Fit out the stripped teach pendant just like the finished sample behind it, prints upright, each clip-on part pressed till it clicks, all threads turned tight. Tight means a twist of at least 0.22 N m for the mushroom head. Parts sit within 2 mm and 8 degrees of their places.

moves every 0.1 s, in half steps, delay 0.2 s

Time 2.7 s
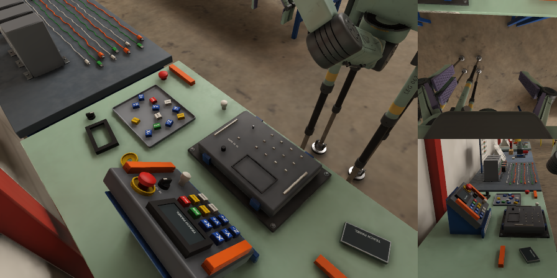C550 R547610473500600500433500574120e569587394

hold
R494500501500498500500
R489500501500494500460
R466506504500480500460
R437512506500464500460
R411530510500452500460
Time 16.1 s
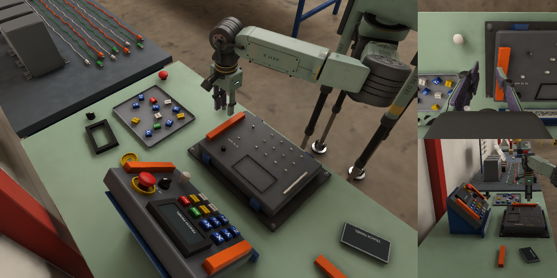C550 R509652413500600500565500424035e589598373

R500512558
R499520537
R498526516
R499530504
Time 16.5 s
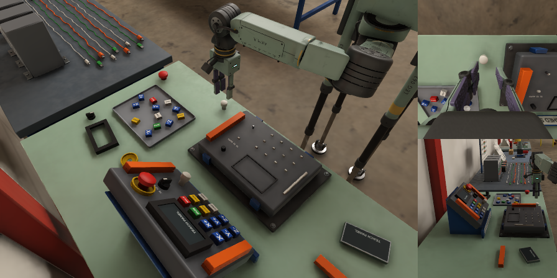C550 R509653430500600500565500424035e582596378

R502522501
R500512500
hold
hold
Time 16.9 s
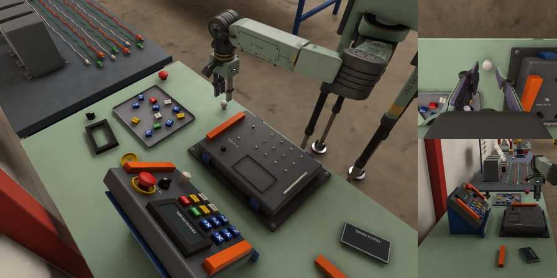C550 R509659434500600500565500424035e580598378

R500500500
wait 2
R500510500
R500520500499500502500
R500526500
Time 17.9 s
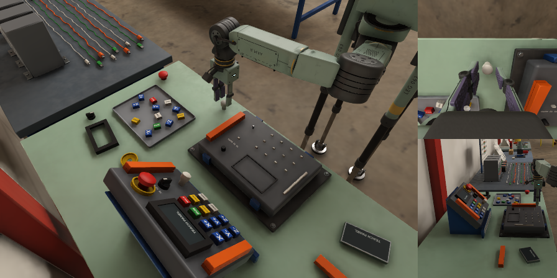C550 R509664433500600500565500424035e580601377

R500506500500500500465
hold
R500498500
hold
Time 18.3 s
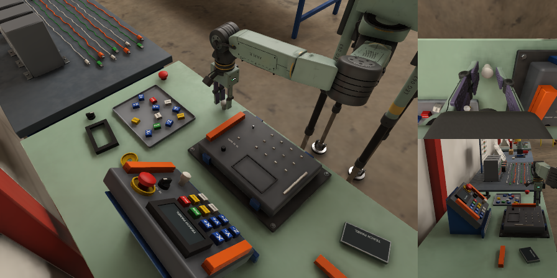C550 R509667433500600500565500424034e580602377

hold
hold
hold
hold
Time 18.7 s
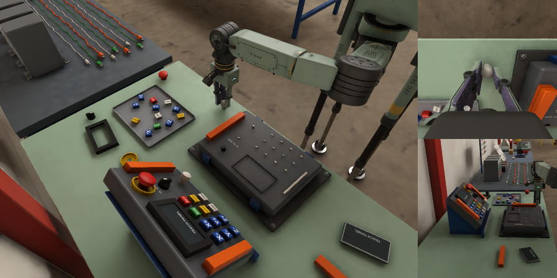C550 R509667433499600500565500424022e580602377

R505480494500506500500
R512458481500516500500
R528434454500538500500
R543420425500562500500
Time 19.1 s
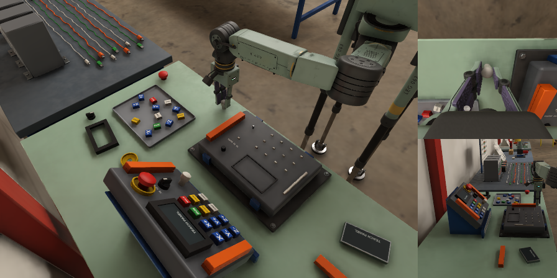C550 R509667433500600500564500424021e580601377

R558416403498580499500
R564426395500588497500e583512458
R560452400500584497500
R550478413498572499500
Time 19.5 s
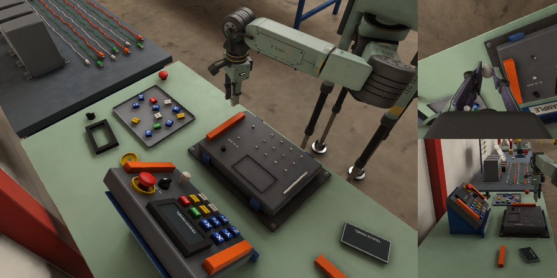C550 R518649418498600500527500404021e595598370

R538494436497554498500e552504485
R522502462498532499500e536488495
R511510483498516499500e521490499
R505520494
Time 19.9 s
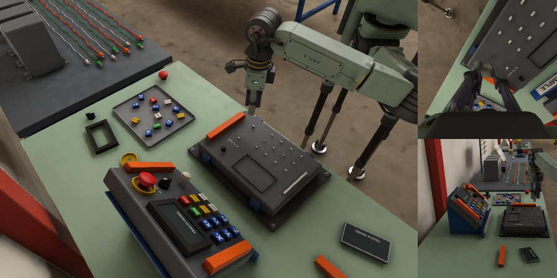C550 R529642400499600500474500404021e610602363

R501528498
R498530499
R498522499
R500512500
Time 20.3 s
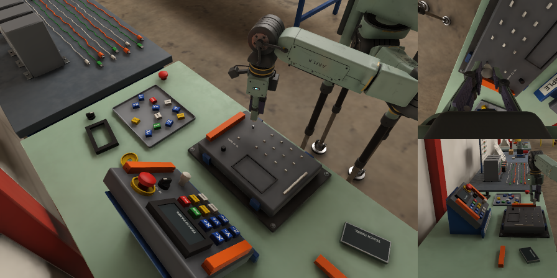C550 R531646398499600499467499406021e613602363

hold
hold
R500500500
hold
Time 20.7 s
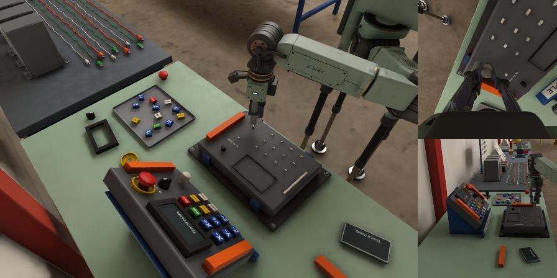C550 R531649398499600499467499406021e613603363

hold
R500504500500502500500
R500510500
R500512500
R501512498502500501500
R501512498
R500514500
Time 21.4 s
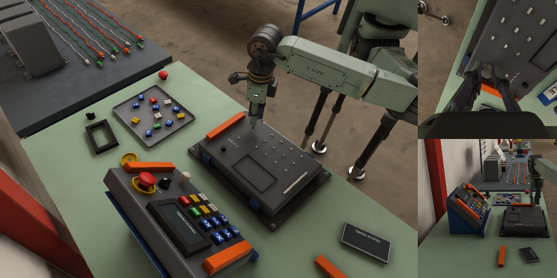C550 R531651398499600499466499406021e613604362

R500516500
R500514500
R500512500
R500516500
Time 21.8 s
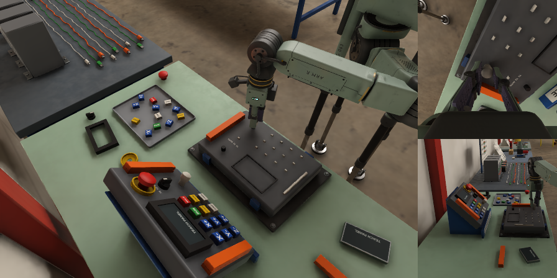C550 R531654398499600500466500406021e613606362

R500516500
hold
hold
R501506498
R501498498
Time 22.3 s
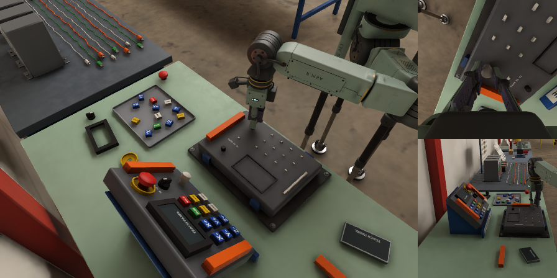C550 R531655398499600500466500406021e613606362

hold
R500496500
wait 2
R501500498
R501502498500500500510
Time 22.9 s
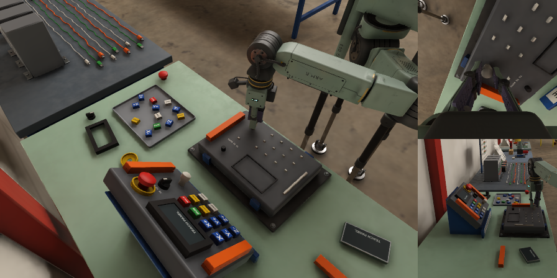C550 R531655398499600500466500406021e613606362

R501502498498500499509
R500502500
R499500502500500500500
hold
hold
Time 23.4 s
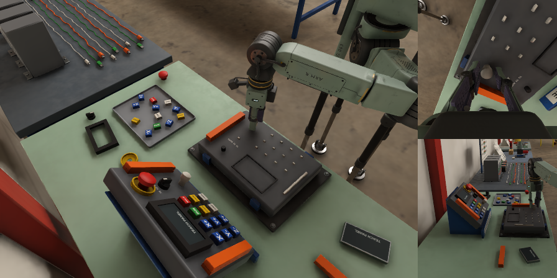C550 R531655397499600500466499406031e613606362

R502482501
R501464498500500500503
R503460492
R508466481500502500500
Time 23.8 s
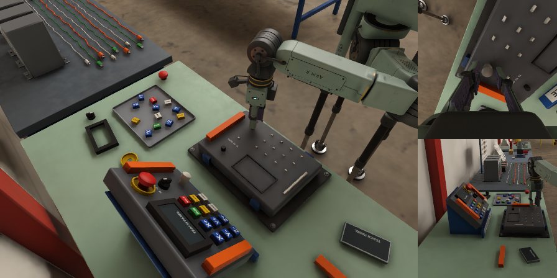C550 R531654398499600500466500406031e613606362

R516480454500506500500
R527494427501510498500
R535500403501512498500e557508491
R541502390500514500500e568492497
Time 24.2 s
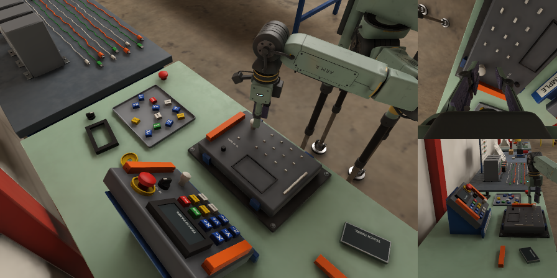C550 R533646390499600500463500407034e616603362

R543500386500516500500e561494500
R542500388498516499500
R540502387497514500500
R541502385497514500500e536498503
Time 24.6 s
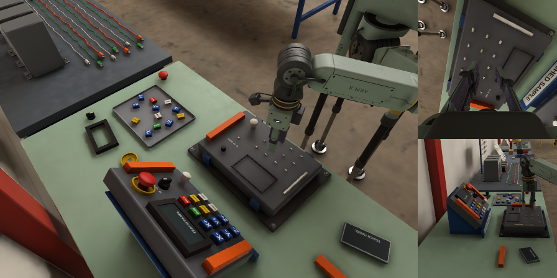C550 R542646367499600501453501412034e630604361

R542500388500514500500e531486506
R542498388498514499500e518492504
R540500387497514500500e508504499
R541502385497516500500
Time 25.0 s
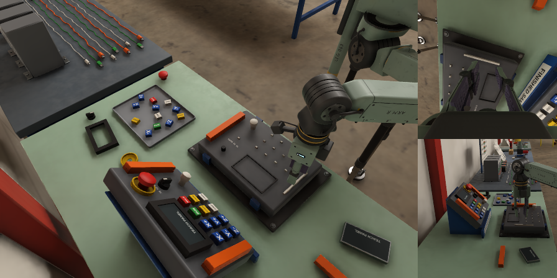C550 R552646342499600501444501417034e638604361

R540502387498516499500
R539502388498514499500
R538500390497514500500
R539502388497514500500
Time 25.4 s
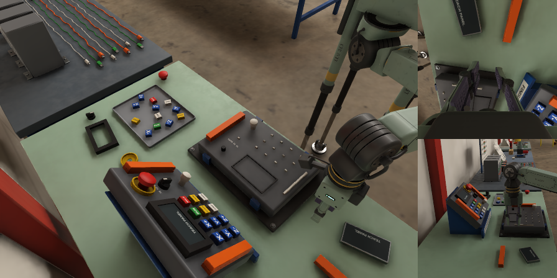C550 R561647317500600501435501424034e638605361

R533516399497514500500
R528534413497512500500
R520550439497508500500
R512560461
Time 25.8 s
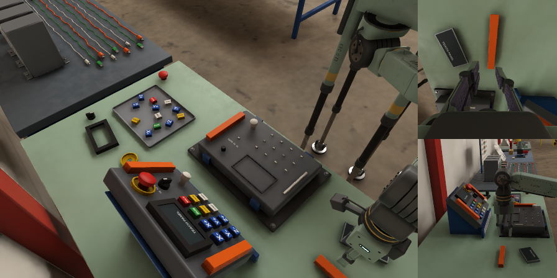C550 R569649294499600501427500432034e629607360

R502558481498502499500
R498546493
R498528499
R500514500
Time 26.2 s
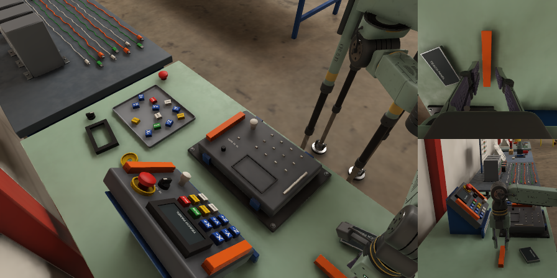C550 R572661287499600501425500434034e624613359

hold
hold
R499500502
hold
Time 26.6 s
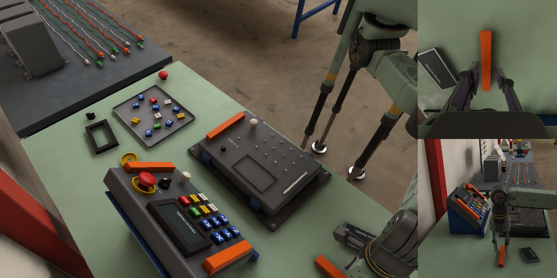C550 R572664287500600501425500434034e625615358

hold
R502508501
R503518502498500499500
R504524501
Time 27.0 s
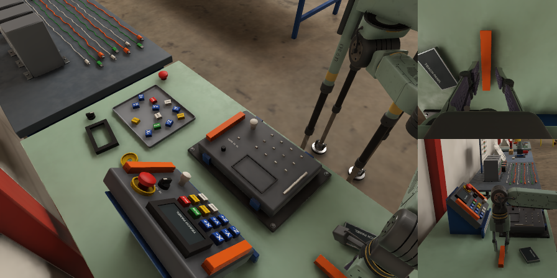C550 R572664287499600501425500434034e625615358

R503524500
R500522500
R500518500
R500512500
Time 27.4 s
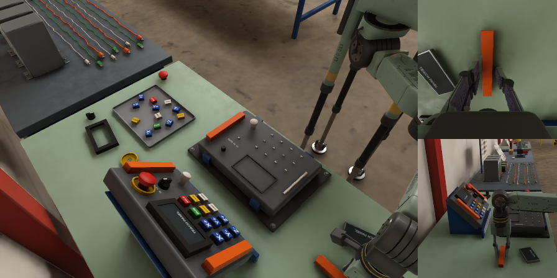C550 R573669287500600500425500434034e628617358

R500506500499500502466
R500500500
R500498500500500500500
R500498500
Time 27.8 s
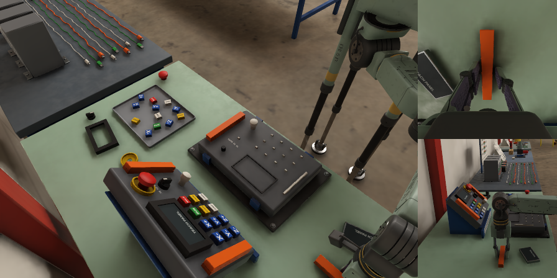C550 R573671287499600499425499434029e628619358

hold
hold
R499480507500494500500
R495458519500486500500
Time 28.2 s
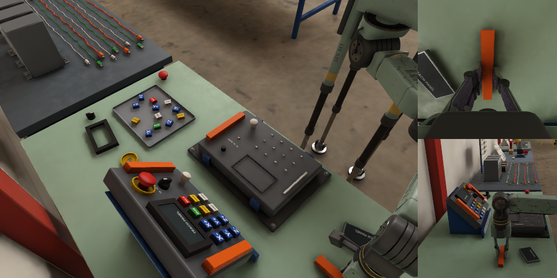C550 R573671287500600500425500434021e628619358

R486434545500468500500
R476424573502446501500
R472438595502430501500
R468462607503422500500
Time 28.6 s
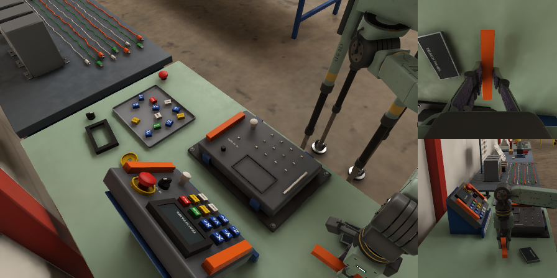C550 R570660294500600499439499421021e632614358

R467486611503418500500
R465496613503416500500
R465500613503414500500
R465500610503418500500
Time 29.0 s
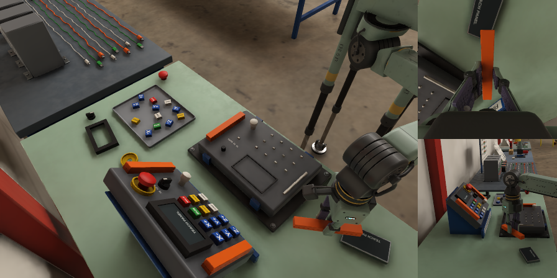C550 R564653314500600498485498401021e641608361

R468502599502426501500
R475500584502436501500
R482500562503452502500
R488502539503472500500
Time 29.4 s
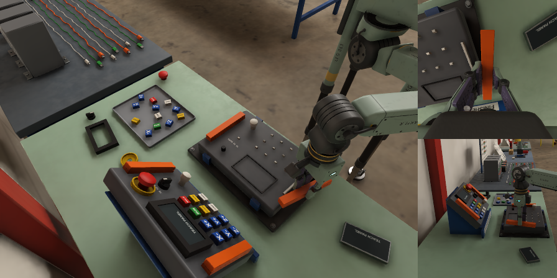C550 R556653339500600498549498413021e643603362

R494504518503486500500
R498506506
R500508500
R500508500
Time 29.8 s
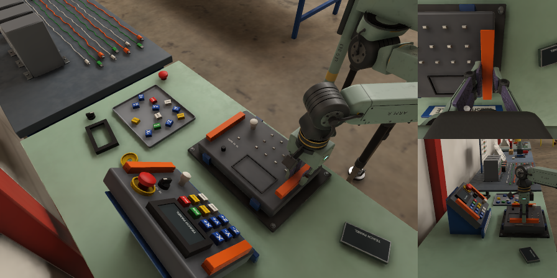C550 R554654347500600500565500424021e642600363

R500506500
hold
hold
R500500500
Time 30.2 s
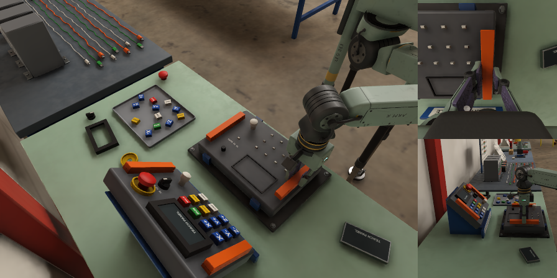C550 R554655347500600500565500424021e642601363

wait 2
R498504499
R500508497500498500500
R500510497
R500510500
R500512500
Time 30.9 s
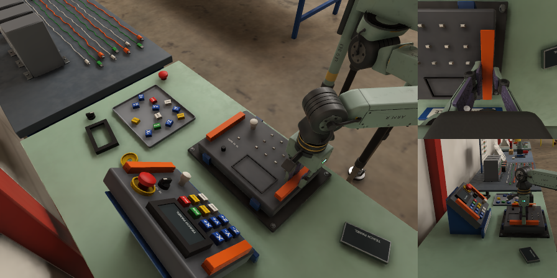C550 R554656347500600500565500424021e642602362

R500514500499500502500
R500516500
R500518500
R498520499
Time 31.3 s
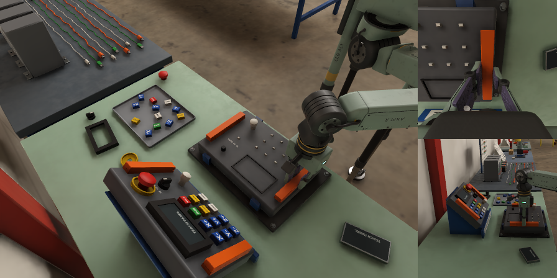C550 R554658346500600499565500424021e643603362

hold
hold
R498508499
R498498499
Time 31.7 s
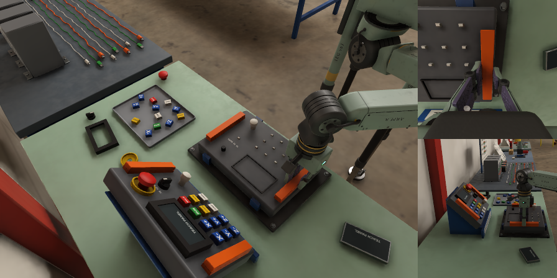C550 R554658347500600499565500424021e643603362

hold
R498496499
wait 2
R498500499
R498502499500500500510
R498502499500500500509
hold
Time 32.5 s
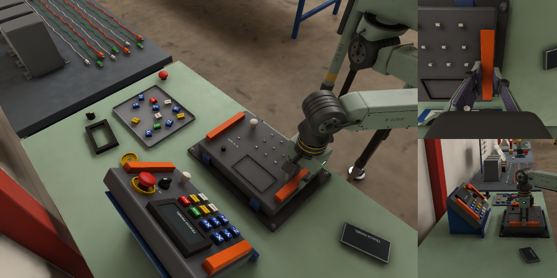C550 R554658347500600499565500424021e643603362

hold
hold
hold
R500482500
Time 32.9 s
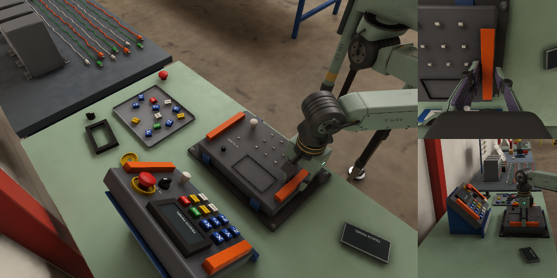C550 R554659346500600499565500424030e643603362

R503464500500502500500
R506458495500506500500
R515464487500514500540
R537480466500532500500
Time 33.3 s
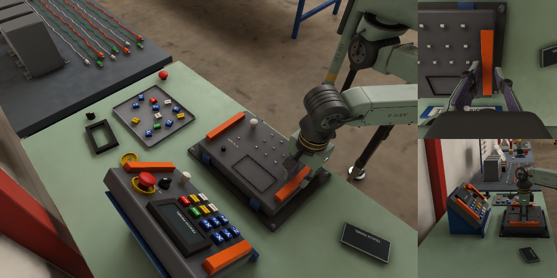C550 R554654346500600499564500423030e643601363

R559494444500552500500
R575500429501568498500
R586500420500580500500
R589500415500584500500
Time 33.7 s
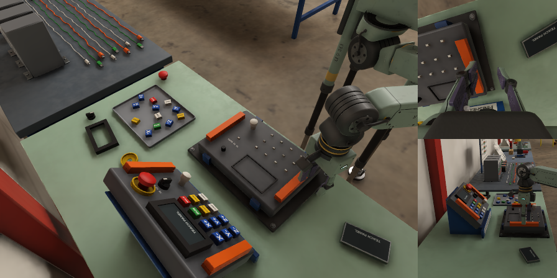C550 R564650337500600499539500408046e648601364

R587502418498580499500
R579510425498574499500
R566520438498564499500e524502508
R547540456498544499500e518502506
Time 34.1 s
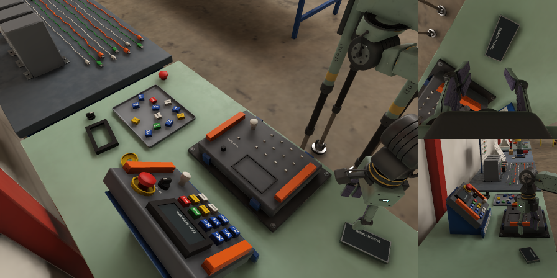C550 R583650319499600500479500402070e658607365

R531554471498528499500
R513556487500514500500
R504546495
R500530500
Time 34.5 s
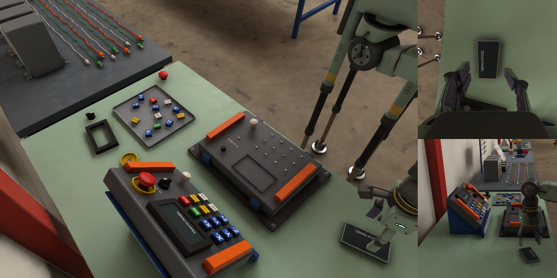C550 R592660311499600500452500412070e663610366

R500514500
R500506500
hold
hold
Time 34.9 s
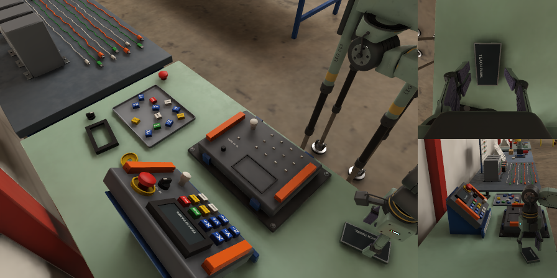C550 R592665310499600500451500413070e664614366

hold
R500508500
R500516500
R500520500
R500520500
